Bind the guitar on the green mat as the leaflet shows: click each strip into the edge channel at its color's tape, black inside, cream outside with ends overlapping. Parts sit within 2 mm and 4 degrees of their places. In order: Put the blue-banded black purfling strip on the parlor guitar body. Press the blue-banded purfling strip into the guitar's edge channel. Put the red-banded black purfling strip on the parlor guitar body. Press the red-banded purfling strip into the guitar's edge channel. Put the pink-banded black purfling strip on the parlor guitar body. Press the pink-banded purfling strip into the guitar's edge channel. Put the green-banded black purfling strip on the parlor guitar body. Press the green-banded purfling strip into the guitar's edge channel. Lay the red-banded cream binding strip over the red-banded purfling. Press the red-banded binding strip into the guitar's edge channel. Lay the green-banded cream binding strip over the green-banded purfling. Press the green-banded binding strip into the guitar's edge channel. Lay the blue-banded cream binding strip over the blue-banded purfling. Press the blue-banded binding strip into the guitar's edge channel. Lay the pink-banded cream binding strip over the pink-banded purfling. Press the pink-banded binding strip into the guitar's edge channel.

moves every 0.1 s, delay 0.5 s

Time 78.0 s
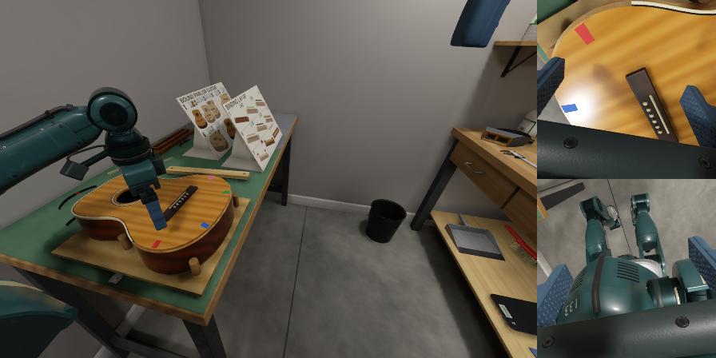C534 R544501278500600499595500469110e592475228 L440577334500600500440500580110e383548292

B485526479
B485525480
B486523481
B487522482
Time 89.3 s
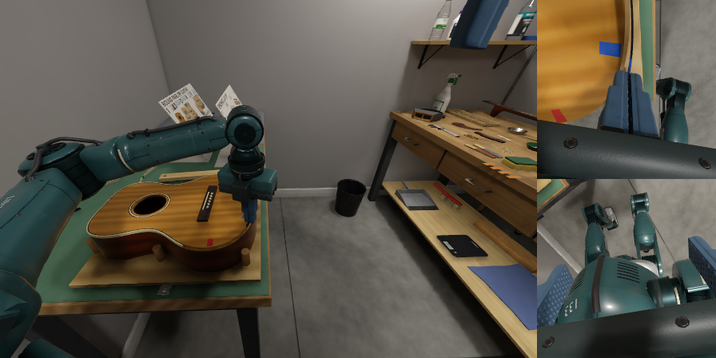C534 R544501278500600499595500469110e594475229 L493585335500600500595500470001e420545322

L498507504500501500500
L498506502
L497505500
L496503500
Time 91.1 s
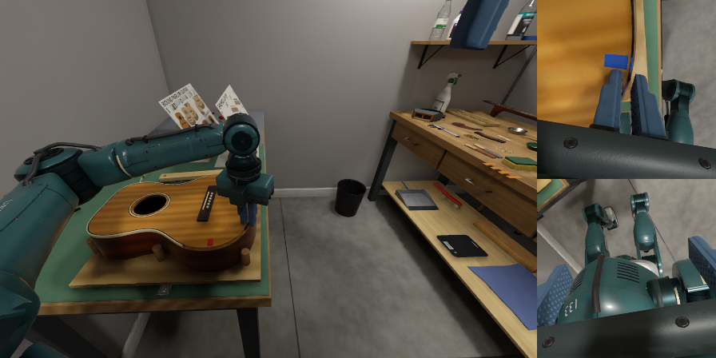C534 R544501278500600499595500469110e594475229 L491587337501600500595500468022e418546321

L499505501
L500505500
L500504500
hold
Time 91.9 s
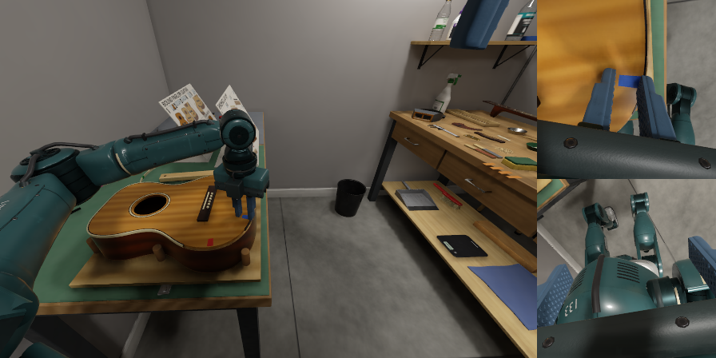C534 R544501278500600499595500469110e594475230 L489588342501600501595499468022e417547320

L482482501500494500500
L473486501500479500500
L468492502500462500500
L467497502500455500500
L467499502500454501500e475495484
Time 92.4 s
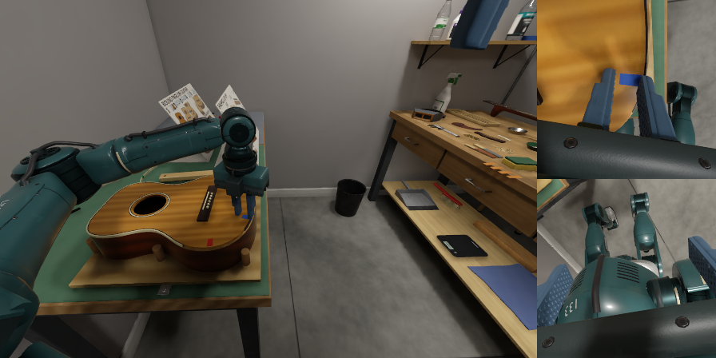C534 R544501278500600499595500469110e593475229 L486584342500600500596500471022e417545320

L466499501499454501500
L466499501499453501500
L466500502500453500500
L467501502500454500500
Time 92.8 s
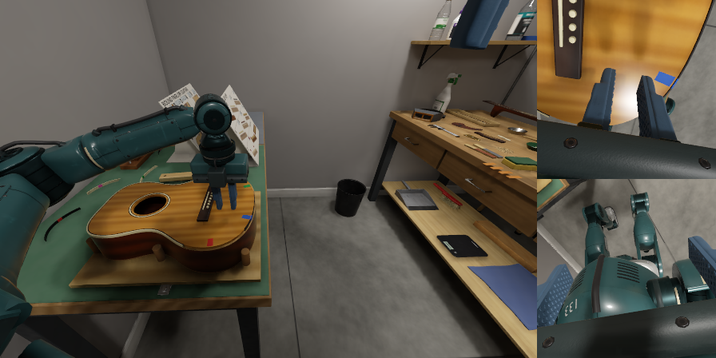C534 R544501278500600499595500469110e594475229 L473581343501600500597499524022e407544314

L466501502500454501500
L466500502499454501500
L466500502500454500500
L466500502500454500500
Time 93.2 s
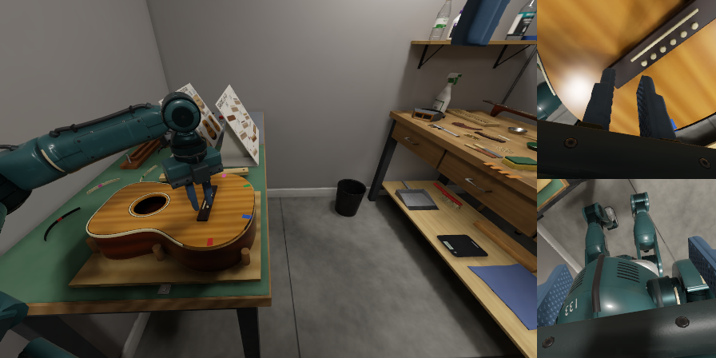C534 R544501278500600499595500469110e593474229 L460581344500600500566500575022e397543306

L466500502500454501500
L466500502499453501500
L466500502499454500500
L466500502500454500500
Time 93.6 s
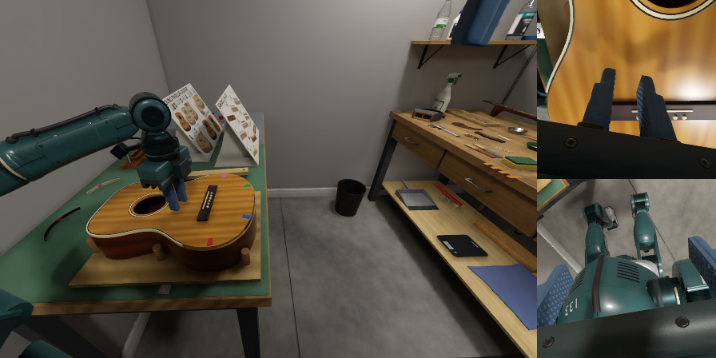C534 R544501278500600499595500469110e593474229 L444581345501600500496500600022e389543298

L466500502500454501500
L466500501500454501500
L466500501500453501500
L466500502500454500500
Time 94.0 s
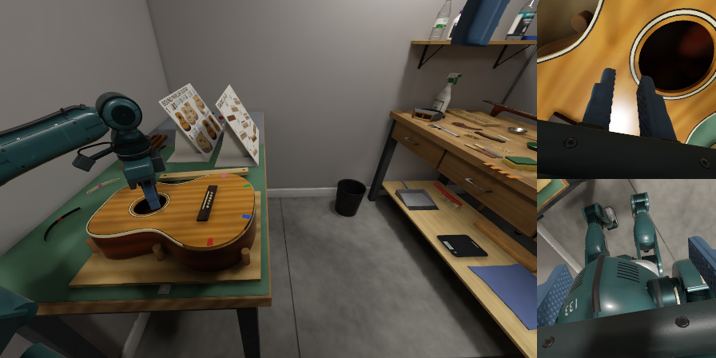C534 R544501278500600499595500469110e593474229 L431581345501600500440501580022e383543289

L466500502500453500500
L466500502500453500500
L466500502500454501500
L466501502499454501500
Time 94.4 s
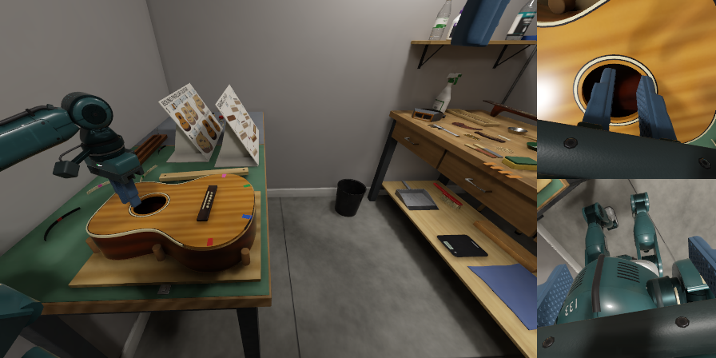C534 R544501278500600499595500469110e593474229 L417581346500600500403500524022e379542282

L466502503499453500500
L466503503500453500500
L466503504501454501500
L466505504500454501500
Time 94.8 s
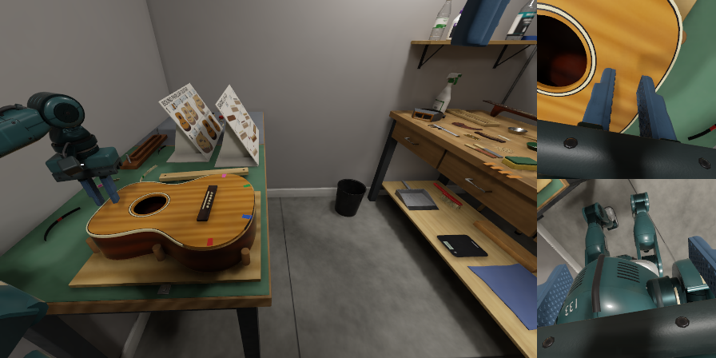C534 R544501278500600499595500469110e593474230 L402581347500600500410500457022e377541277

L467507505500454500500
L468509506500454500500
L469510506500454501500
L470512507500454501500
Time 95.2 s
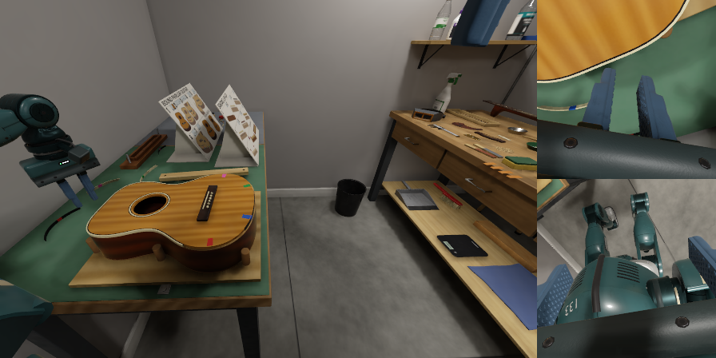C534 R544501278500600499595500469110e593474230 L388582348500600500459500409022e376541275

L470515508500454501500
L472517509500454501500
L474519510500454501500
L476521511500454501500e507504517
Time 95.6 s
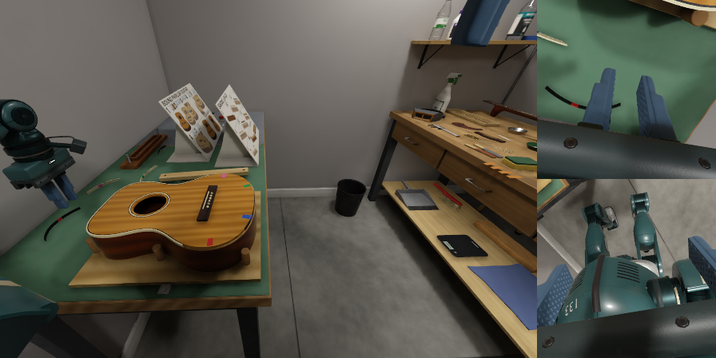C534 R544501278500600499595500469110e593474229 L374586351501600500525500403022e377541276

Re501498500 L480522511500457501500e509502518
L483521512501461501500
L487519511501471501500
L490518508500481500500
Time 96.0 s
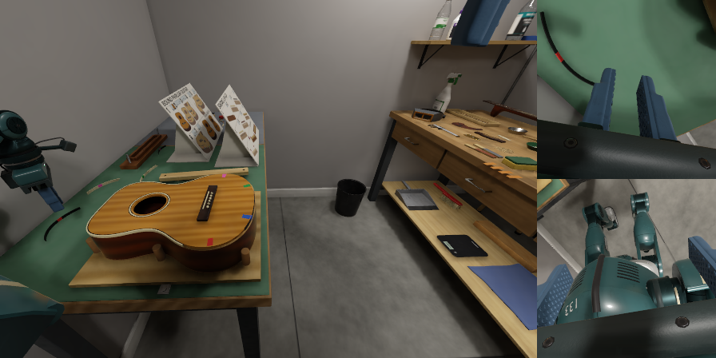C534 R544501278500600499595500469110e593474229 L362593354501600500581499441022e379543281

L495511505500491500500
hold
hold
hold
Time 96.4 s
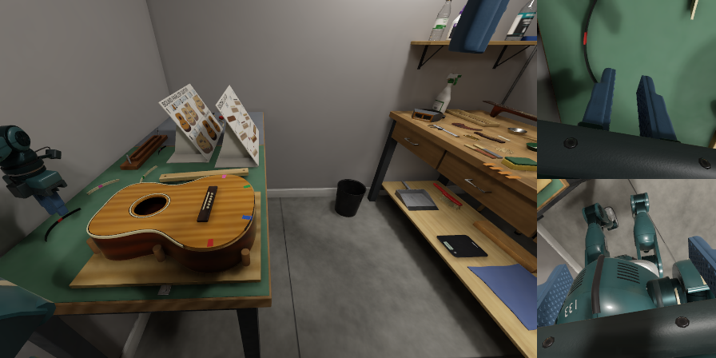C534 R544501278500600499595500469110e594475229 L354602359500600500600500493022e383545290

L500502500500500500540
L499504500500499500540
L500505500500499500540
L500505499500500500540
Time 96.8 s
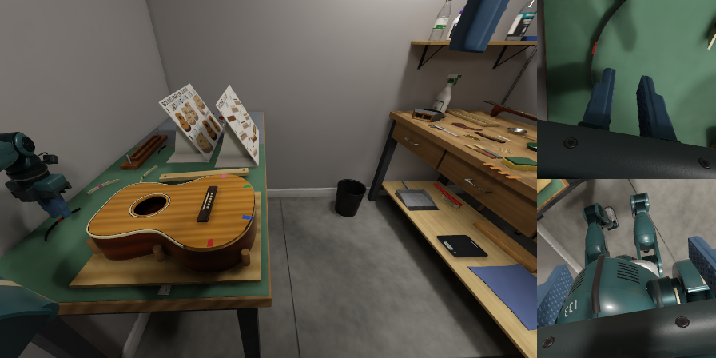C534 R544501278500600499595500469110e594475229 L353605360500600500600500502022e385547292

L500506499500500500540
L500505499
L500505500
L500505499
